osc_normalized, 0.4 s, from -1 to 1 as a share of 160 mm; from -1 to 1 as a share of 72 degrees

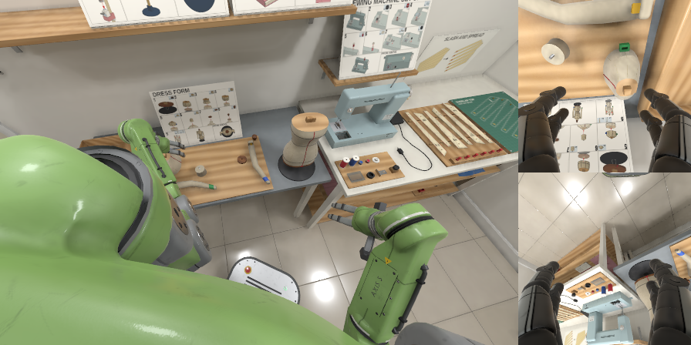R 371 -180 1028, 38 0 -93, 0 100 0, 126, tips 18 -74 147, 18 74 147, -18 74 147, -18 -74 147. L 405 613 920, 33 21 -92, -48 88 3, 113, tips 19 65 146, 18 -64 147, -18 -64 147, -18 64 147. Base. Camera 94 29 1590, 48 21 -85, 40 -92 0

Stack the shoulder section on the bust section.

[0.000, 0.002, 0.000, 0.000, 0.000, 0.000, -1.00, 0.000, 0.000, 0.000, 0.000, 0.000, 0.000, 0.000, 0.000, 0.000, 0.000, 0.000, 0.000, -0.129, 0.257, -0.217, -0.009, -0.032, 0.086, -0.79, 0.000, 0.000, 0.000, 0.000, 0.000, 0.000, 0.000, 0.000, 0.000, 0.000, 0.000, 0.000, 0.000, 0.000, 0.000]
